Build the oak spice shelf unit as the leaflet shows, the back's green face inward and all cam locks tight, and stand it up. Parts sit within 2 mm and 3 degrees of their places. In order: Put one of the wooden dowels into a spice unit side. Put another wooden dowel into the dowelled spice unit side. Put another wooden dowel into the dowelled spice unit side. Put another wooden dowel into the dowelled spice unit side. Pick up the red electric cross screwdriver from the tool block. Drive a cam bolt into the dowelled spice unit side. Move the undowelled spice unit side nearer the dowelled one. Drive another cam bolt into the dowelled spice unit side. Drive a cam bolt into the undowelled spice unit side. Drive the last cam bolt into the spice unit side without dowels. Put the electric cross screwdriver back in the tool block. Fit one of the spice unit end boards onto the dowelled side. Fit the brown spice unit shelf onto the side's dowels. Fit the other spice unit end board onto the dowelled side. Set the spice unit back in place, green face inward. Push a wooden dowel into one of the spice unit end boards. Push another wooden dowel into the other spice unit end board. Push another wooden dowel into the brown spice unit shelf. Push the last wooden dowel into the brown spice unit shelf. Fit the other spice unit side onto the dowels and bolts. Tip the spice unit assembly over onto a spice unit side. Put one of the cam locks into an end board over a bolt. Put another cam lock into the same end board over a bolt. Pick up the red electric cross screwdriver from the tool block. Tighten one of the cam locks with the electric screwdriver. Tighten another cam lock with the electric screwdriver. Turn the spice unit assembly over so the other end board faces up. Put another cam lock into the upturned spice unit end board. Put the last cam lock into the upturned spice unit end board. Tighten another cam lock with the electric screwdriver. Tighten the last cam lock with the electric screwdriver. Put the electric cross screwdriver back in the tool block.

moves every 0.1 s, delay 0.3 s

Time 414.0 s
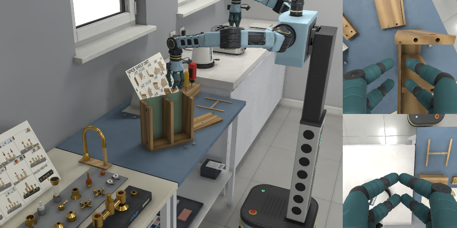C525 R597649889500600500455500411000t519491629i519507628m481509629r481494628e670620891 L504688733499600500547500412016t519516631i519484631m481484631r481516631e565616688

Rt500526483i500466473m500465472r500534471
Rt500520488i500473479m500471478r500528477
Rt500513493i500480487m500479486r500521485
Rt500507496i500489493m500487492r500512492
Rt500501500i500498499m500496498r500503498
Rt500495502i500506503m500504502r500495502
Rm500504502 B501503508
B503509522
R500499498t500509496i500488493m500487493r500513493 B506515539
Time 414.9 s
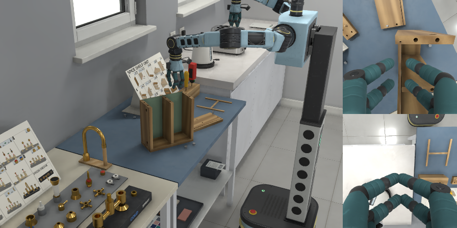C525 R597649889500600500455500411000t519492628i519505627m481507627r481495627e670620891 L504688734500600500547500412016t519516631i519484631m481484631r481516631e565616688

Rt500521489i500472481m500472481r500528481 B507521552
Rt500526484i500466473m500466473r500534472 B508525563
Rt500518489i500475482m500473481r500526480 B509528568
Rt500512494i500483489m500481488r500518488 B510528569
Rt500505497i500491495m500490494r500510494 B509526565
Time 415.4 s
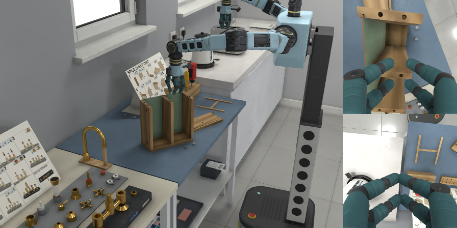C525 R577649874500600500467500406000t519494628i519504626m481506627r481496627e652620886 L504688708500600499557500418016t519516631i519484631m481484631r481516631e568616674

Rt500499501i500501501m500499500r500501500 B507522556
Rt500495502i500506502m500505502r500495502 B505517543
Ri500506502m500504502 B504511528
B503504513
Rt500511494i500485492m500484491r500516491 B506499508
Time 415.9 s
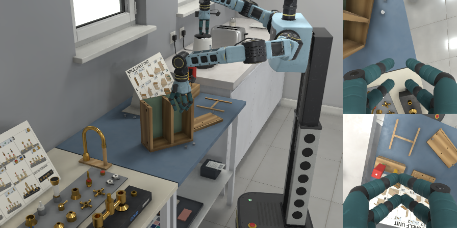C525 R544648838500600500489500401000t519492629i519505627m481508628r481495627e614620868 L511688660500600500575500434016t519516631i519484631m481484631r481516631e583616641

Rt500523487i500470479m500469478r500531478 B514497513
Rt500525484i500466474m500466473r500534473 B524496524
Rt500519488i500473480m500471478r500528478 B532496534
Rt500513493i500481488m500479486r500520486 B539495542
Rt500507497i500489494m500487493r500512493 B545495547
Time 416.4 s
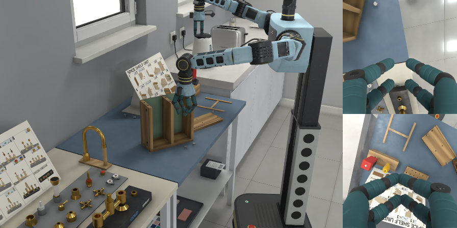C525 R536648832500600500496500400000t519494627i519504626m481507627r481497626e602620863 L514687652499600499579500438016t519516631i519484631m481484631r481516631e586616635

Rt500501500i500498499m500496498r500503498 B550494551
Rt500495503i500506503m500504503r500495503 B551494552
Rm500504502 B550494552
Rt500497501 B548494550
Rt500511494i500485492m500484491r500515491 B544495546
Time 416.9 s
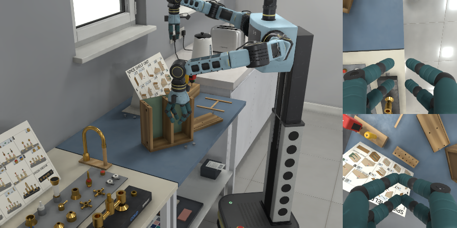C525 R498649813500600500512500401000t519492628i519504626m481508627r481496627e562620856 L507688632500600500588500452016t519516631i519484631m481484631r481516631e582616629

Rt500522486i500470478m500469478r500530477 B537495539
Rt500525484i500466473m500466473r500534472 B529496531
Rt500519488i500473479m500472478r500528477 B521497522
Rt500513493i500481487m500479486r500520486 B512499512
Rt500507497i500489494m500488493r500512493
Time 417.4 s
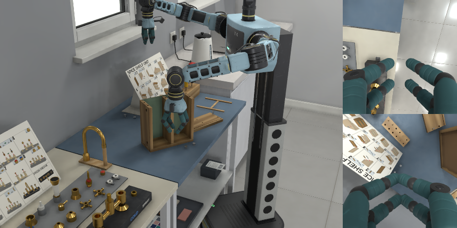C525 R465649790500600500529500404000t519494627i519503626m481506627r481496627e520620842 L504688613500600500595500468016t519516631i519484631m481484631r481516631e580616622

Rt500501500i500498499m500497498r500503498
Rt500495503i500506503m500505503r500495503
Rt500495502m500504502r500496502
Ri500505502m500503502
Rt500510495i500487493m500485493r500514492
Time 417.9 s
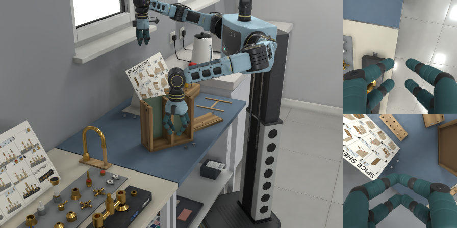C525 R461648785500600500532500405000t519492628i519505627m481508627r481495627e510620838 L505688609500600500596500471016t519516631i519484631m481484631r481516631e580616619

Rt500522487i500471480m500470480r500529479
Rt500526484i500466473m500466473r500534472
Rt500520488i500472479m500471477r500529477
Rt500514492i500480486m500478485r500521485
Rt500507496i500489493m500487492r500513492
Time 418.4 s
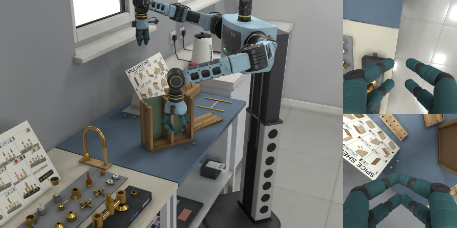C525 R460649785500600500532500405000t519494627i519503626m481506627r481496627e510620837 L504688609500600500596500471016t519516631i519484631m481484631r481516631e579616620

Rt500501500i500497499m500496498r500504498
Rt500495503i500506503m500505502r500495503
Ri500506503m500504502r500495502
hold
Rt500511494i500486492m500484491r500516491
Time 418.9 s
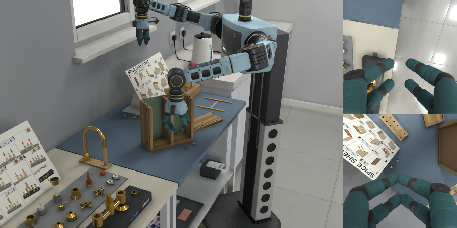C525 R461649785500600500532500405000t519492628i519504626m481508628r481496627e510620837 L504688609500600500596500471016t519516631i519484631m481484631r481516631e579616620

Rt500522486i500470478m500469478r500531478
Rt500525483i500466473m500466472r500534472
Rt500518489i500475481m500473480r500526480
Rt500511494i500483489m500481488r500518488
Rt500505498i500492496m500490495r500509495
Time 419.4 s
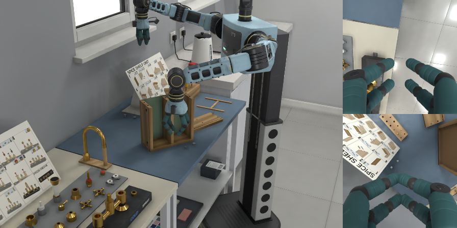C525 R461649785500600500532500405000t519494627i519503626m481506627r481497626e510620838 L505688609500600500596500471016t519516631i519484631m481484631r481516631e579616620

Rt500498501i500501501m500499500r500501500
Rt500495502i500506503m500504502r500495502
Rt500496502
hold
Rt500510495i500486492m500485492r500514492
Rt500522488i500471480m500470480r500530480
Rt500525484i500466473m500466473r500534472
Rt500518490i500476483m500474481r500526481
Rt500511494i500484490m500482488r500517488
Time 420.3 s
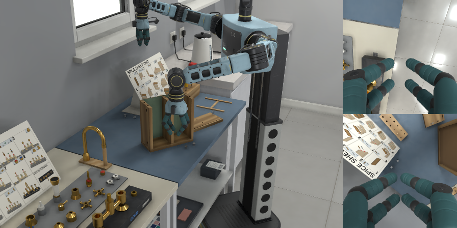C525 R461649785500600500532500405000t519491629i519507628m481508628r481494628e510620838 L505688609500600500596500471016t519516631i519484631m481484631r481516631e579616620

Rt500505498i500493496m500491495r500509495
Rt500498501i500502501m500500501r500499500
Rt500495502i500506503m500504502r500495502
Rm500504502
Rt500499501i500502501m500501500r500499501
Rt500512494i500483490m500482490r500518490
R502500501500499500500t500517492i500477486m500476486r500524486
R503503502500495500500t500508496i500488493m500487493r500512493
R504508503500489500500t500495501i500506502m500504501r500494501
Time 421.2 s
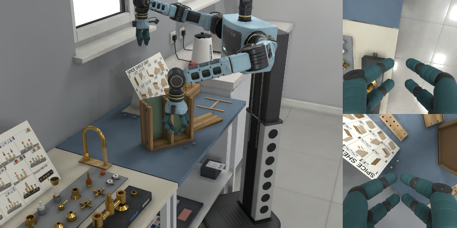C525 R461649785500600500532500405003t519489630i519508628m481510629r481492628e510620838 L505688609500600500596500471016t519516631i519484631m481484631r481516631e579616620

R506515505500481500500t500487503i500516505m500514504r500483504
R507521506500473500500t500487503i500517505m500515504r500483504
R508526508500467500500t500491502i500512503m500511503r500488503
R508528508500463500500t500498501i500505501m500504501r500495501
R508530508500462500500i500501500r500500501
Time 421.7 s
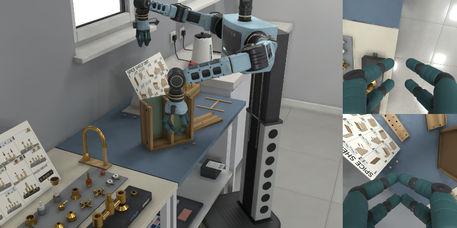C525 R462651785500600500542500409003t519489629i519508628m481510628r481491628e511621839 L505688609500600500596500471016t519516631i519484631m481484631r481516631e579616620

R508530508500461500500t500502500i500499500m500499500r500501500
R508530507500461500500i500498500m500498500r500502500
R507530507500461500500t500502500r500502500
R507530505500461500500m500498500
R507530505500461500500
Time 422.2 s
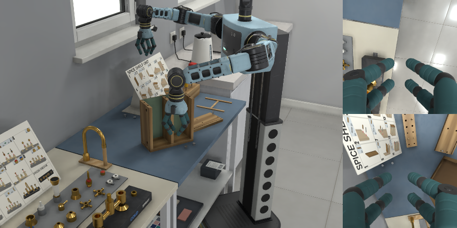C525 R464663789500600500582500442022t519481631i519519631m481520631r481480631e515625844 L505688609500600500596500471016t519516631i519484631m481484631r481516631e579616620

R507530504500461500500i500499500r500501500
R507530504499461500500m500499500r500501500
R506530503499461500500
R506530502500461500500t500501500i500499500m500499500r500501500
R507530501500461500500m500499500r500501500
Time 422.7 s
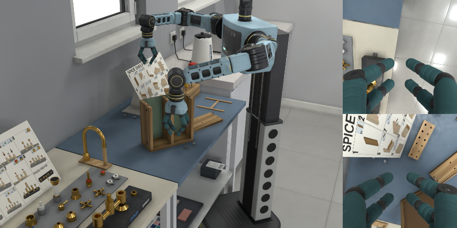C525 R467676791500600501600500497018t519483631i519517631m481518631r481482631e519628847 L505688609500600500596500471016t519516631i519484631m481484631r481516631e579616620

R507530500500461501500
R508530500499461501500e501501501
R508530499500461500500e500502500
R509529499500461500500
R509530498500461500500
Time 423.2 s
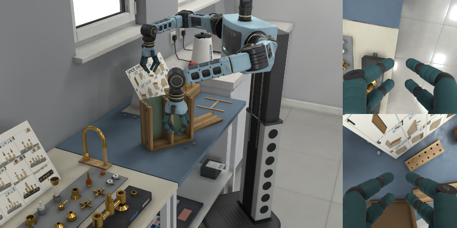C525 R469690791500600500585500552016t519484631i519516631m481516631r481484631e520631848 L505688609500600500596500471016t519516631i519484631m481484631r481516631e579616620

R510530498500461500500
R510530498499461500500
R511530497499461500500
R512530497499461501500
R513530497500461501500
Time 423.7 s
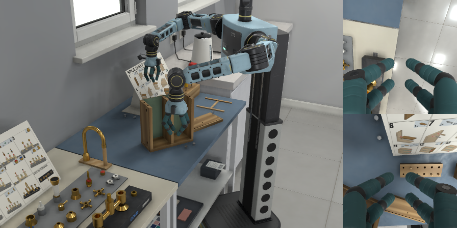C525 R472703791500600501543499590016t519484631i519516631m481516631r481484631e521632848 L505688609500600500596500471016t519516631i519484631m481484631r481516631e579616620

R513530497500461501500
R514530497500461500500
R515530497500461500500
R515530498500461500500
R516530498500461500500
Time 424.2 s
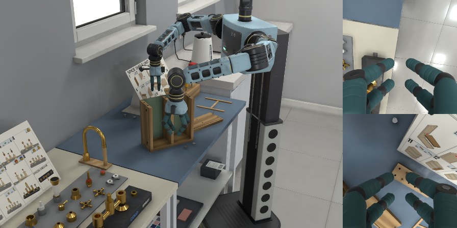C525 R477716789500600500486500599016t519484631i519516631m481516631r481484631e520636847 L505688609500600500596500471016t519516631i519484631m481484631r481516631e579616620

R517530499499461500500
R517530499499461500500
R517530500499461500500e496505495
R518529500500461500500e495505494
R517527500500463500500e496507494
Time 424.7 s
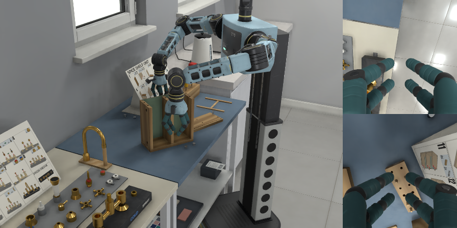C525 R483729788500600501434500575016t519484631i519516631m481516631r481484631e520639846 L505688609500600500596500471016t519516631i519484631m481484631r481516631e579616620

R516524500500468500500
R512519501500475500500
R509513501500482500500
R505507501
hold
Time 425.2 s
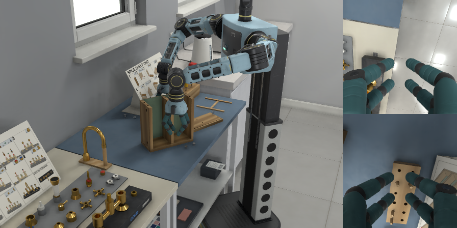C525 R490742788500600500404500529016t519484631i519516631m481516631r481484631e518642844 L505688609500600500596500471016t519516631i519484631m481484631r481516631e579616620

hold
R501500500
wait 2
R501502500
R501507500
R501512500
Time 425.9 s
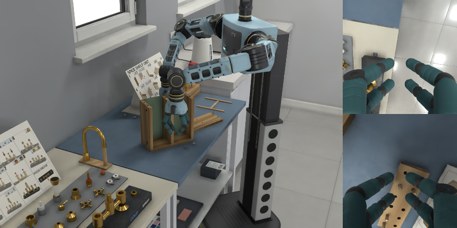C525 R492745788500600500401500514016t519484631i519516631m481516631r481484631e518644843 L505688609500600500596500471016t519516631i519484631m481484631r481516631e579616620

R500514500
R500513500
R501512501
R501508500
hold
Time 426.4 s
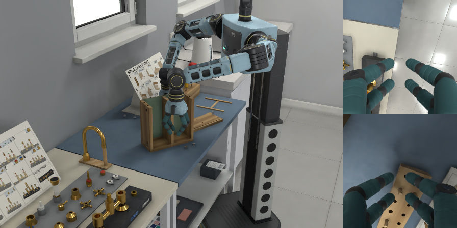C525 R492749788501600501401500514016t519484631i519516631m481516631r481484631e517645842 L505688609500600500596500471016t519516631i519484631m481484631r481516631e579616620

hold
hold
Rt500505500i500496500m500495500r500505500
R501500501
Rt500505500m500495500r500505500
Rt500505500i500496501m500495500r500505500
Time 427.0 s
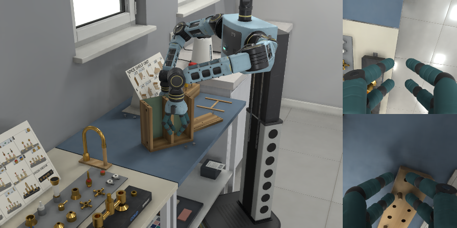C525 R492752788500600500401500514016t519484631i519516631m481516631r481484631e517647840 L505688609500600500596500471016t519516631i519484631m481484631r481516631e579616620

Rt500505500i500496501m500495500r500505500
Rt500505500i500496500m500499500r500501500
R501498500t500504500i500494500m500500499r500500499
R501493500t500501499i500498499m500497499r500503499
R501486500t500503498i500494497m500492497r500508497
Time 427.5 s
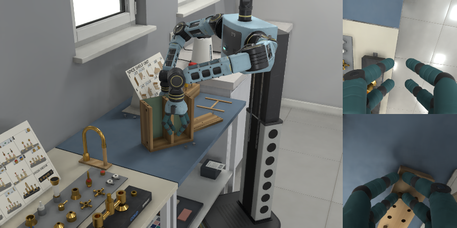C525 R492752788500600500401500514002t519492631i519510631m481511632r481489632e517647840 L505688609500600500596500471016t519516631i519484631m481484631r481516631e579616620

R501477500t500505497i500492496m500490496r500510496
R501467499499499501500m500490496r500510496
R504455495500496500500t500502499i500497499m500494498r500506498
R507443489500493500500
R509435484500490500500
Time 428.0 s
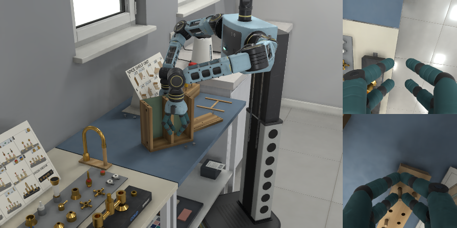C525 R492747788500600500401500514000t519495630i519507630m481510631r481490631e518645842 L504688609500600500596500471016t519516631i519484631m481484631r481516631e579616620

R510431481500489500500
R511429480500488499500
R511428480501488499500
R512428480501488499500e494481498
R512430479501487499500e490483494
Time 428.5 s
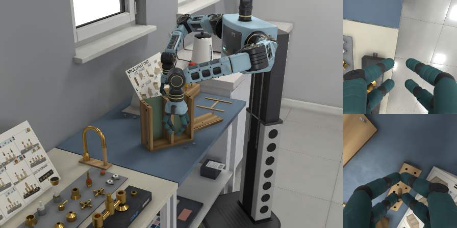C525 R494722782499600500400499503000t519494630i519507631m481510631r481490631e521637848 L505688609500600500596500471016t519516631i519484631m481484631r481516631e579616620

R514436475500487499500
R516446468500487499500
R521461457500488499500
R525476447501488499500
R528489439500488499500
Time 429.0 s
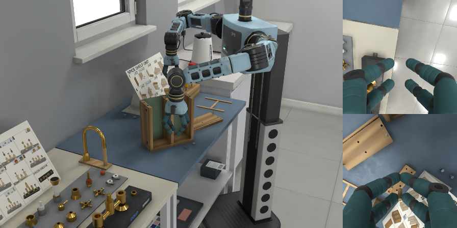C525 R499692773499600500401499485000t519494630i519507631m481510631r481490631e520630848 L505688609500600500596500471016t519516631i519484631m481484631r481516631e579616620

R530496434500487499500e458500433
R531498433499488500500
R530499435499488500500
R527500444499490500500
R522502455499492500500
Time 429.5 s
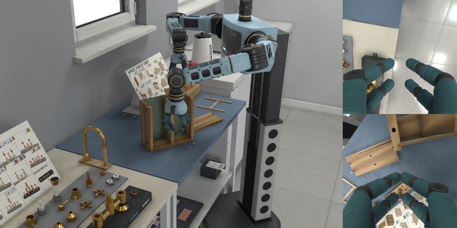C525 R510684749500600501406500467000t519494630i519507631m481510631r481490631e504629828 L504688609500600499596500471016t519516631i519484631m481484631r481516631e579616620

R515506471499495500500
R508511485499497500500
R504514495
R502515500
hold
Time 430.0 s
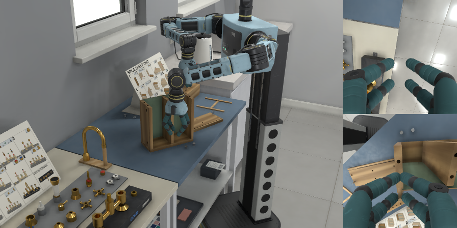C525 R519685729500600501410500456000t519494630i519507631m481510631r481490631e496630802 L505688609500600500596500471016t519516631i519484631m481484631r481516631e579616620

R501505501
hold
hold
hold
hold
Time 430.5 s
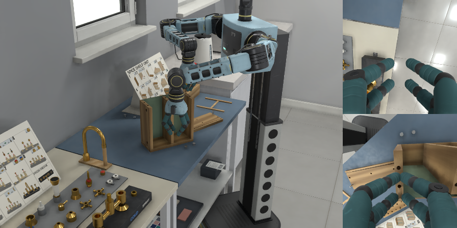C525 R520690728500600501411500455000t519494630i519507631m481510631r481490631e496632800 L505688609500600500596500471016t519516631i519484631m481484631r481516631e579616620

hold
hold
R500500502
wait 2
R501500502
hold
Rt500501500
Rt500501500
R501501502t500501499i500497498
R502504503t500502499
R502506503
R502507503
R501506502
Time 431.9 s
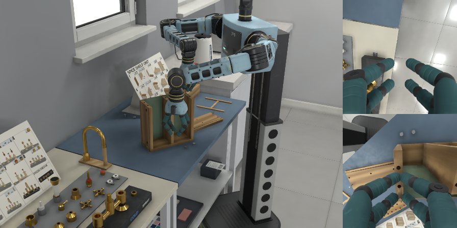C525 R520690728500600500411500455000t519494631i519507630m481510631r481490631e496632801 L505688609500600500596500471016t519516631i519484631m481484631r481516631e579616620

R501506502i500497499
R501505501
hold
hold
hold
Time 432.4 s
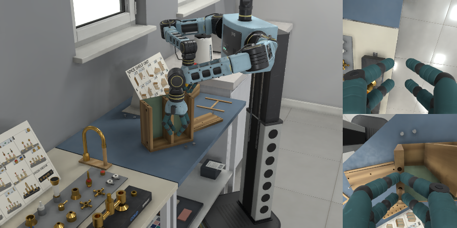C525 R520693729500600500411500455000t519494630i519507630m481510631r481490631e496634801 L505688609500600500596500471016t519516631i519484631m481484631r481516631e579616620

Rt500503499
hold
hold
R501498502t500502499i500496499
R500495502
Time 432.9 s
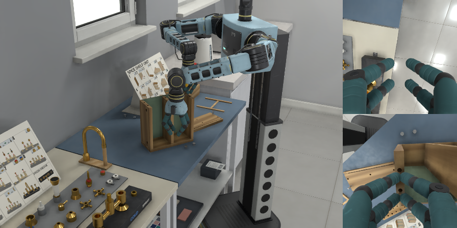C525 R520694729500600500411500455000t519494630i519508630m481507630r481493630e496634801 L505688609500600500596500471016t519516631i519484631m481484631r481516631e579616620

R500493502
R501492501i500497499
R501493501
Rt500502499
hold
hold
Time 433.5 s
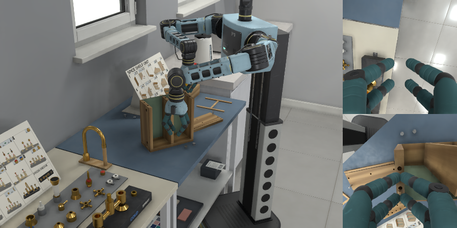C525 R520692729500600500411500455000t519494630i519507631m481507630r481493630e496633801 L505688609500600500596500471016t519516631i519484631m481484631r481516631e579616620

R501498502 L501499502500501500500t500502500i500498500m500498500r500502500
R501492502t500499500i500499499m500499499r500501499 L502499505501505501500
R501485501t500493500i500506499m500506500r500494500 L504498509502510501500
R501477501t500487501i500512501m500512501r500488501 L506498514504519502500
R500472502t500487501i500513501m500513501r500487501 L508497519506526502500
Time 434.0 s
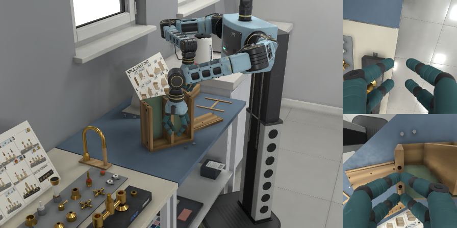C525 R520691729500600500411500455000t519494630i519507631m481507630r481493630e496633801 L505688609500600500595500470018t519517631i519484631m481483631r481516631e579616620

R498468505 L510498522508533503500
R493466509 L510498525508537504500
R483470518 L510498526509539505500
R473474528 L509498526508539505500
R463478538 L509498526508538507500
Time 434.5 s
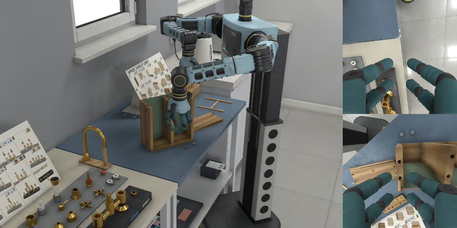C525 R519680729500600500411500455024t519480631i519520631m481519631r481481631e496629802 L507688615498600508580506440020t519518631i519482631m481482631r481518631e583617618

R457478544 L508499525508538509500
R454478548 L507499525508538510500
R453477548 L507500524508538511500
R452477548 L506501523508538512500
R452477548 L506501523508538513500
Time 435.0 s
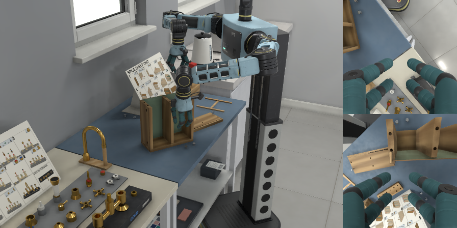C525 R506669742500600500411500455025t519479631i519521631m481521631r481479631e499624816 L510687626496598521534521408020t519518631i519482631m481482631r481518631e588619617

R452477548 L505502523507537515500
R452477549e515494522 L504501524507536516500e506504499
R452477549e513492517 L503502524506535518500e504502499
R453477548 L503502525506535519500
R456479545 L502502525506535520500
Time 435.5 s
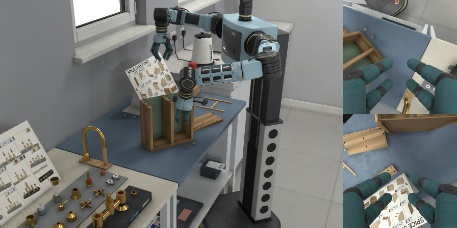C525 R485659762500600500411500455026t519479631i519521631m481521631r481479631e506623832 L512688636493594534476532408020t519518631i519482631m481482631r481518631e591622616

R461481540 L502502525505535520500
R469485532 L500501526505534521500
R478489523 L500502526504533523500
R488494513 L500501527504532524500
L501501527503531525500
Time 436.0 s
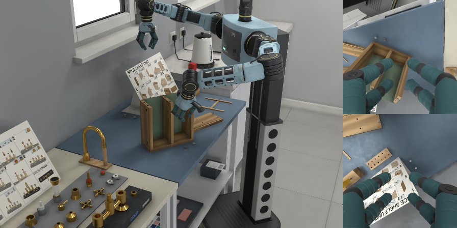C525 R466650780501600499411500455026t519479631i519521631m481521631r481479631e510620838 L512689647489588547426524437020t519518631i519482631m481482631r481518631e594624616

L501500528503531526500
L500500528503530527500
L499499529502530528500
L499499528501527527500
L500499520501519519500
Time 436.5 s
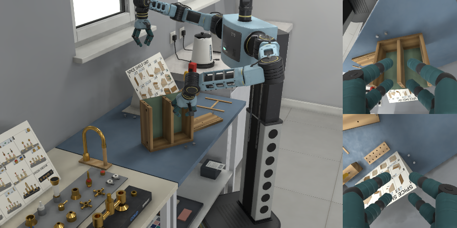C525 R461648785500600500411500455026t519479631i519521631m481521631r481479631e510619838 L512689659483580557402494480020t519518631i519482631m481482631r481518631e595627615

L501499511501510510500
hold
hold
L501500500
hold
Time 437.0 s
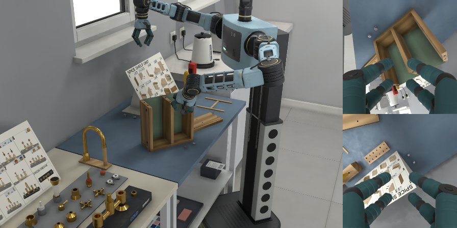C525 R461648785500600500411500455026t519479631i519521631m481521631r481479631e510619838 L511689668479574564406466509020t519518631i519482631m481482631r481518631e595629615

hold
hold
R502500499 L501500500
L501500499
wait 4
L501499511500508511500
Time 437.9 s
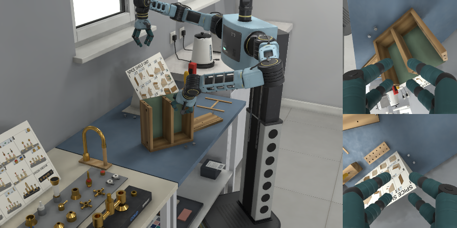C525 R461648785500600500411500455026t519479631i519521631m481521631r481479631e510619838 L511689667479574564406466509020t519518631i519482631m481482631r481518631e595629615

L500498521499517521500
L500497529499523528500
L501496531499525531500
L501496531499525532500e499504500
L502495531498524533500
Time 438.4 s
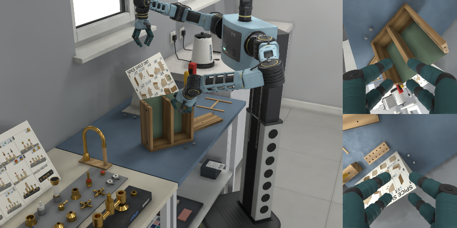C525 R461648784500600500411500455026t519479631i519521631m481521631r481479631e510619838 L511689671477571566414454519020t519518631i519482631m481482631r481518631e595630615

L502495531497522534500
L504495532497521534500
L504494532496521535500
L505494532496520535500
L505494531495519535500
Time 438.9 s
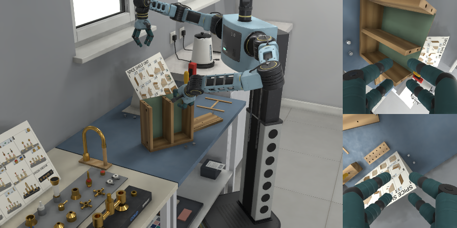C525 R461649785500600500411500455026t519479631i519521631m481521631r481479631e510619837 L510687685470561573456423546020t519518631i519482631m481482631r481518631e595632616

L506494531495518535500
L507494531494517536500
L508494531493515537500
L509494531493514537500
L510494531493514537500
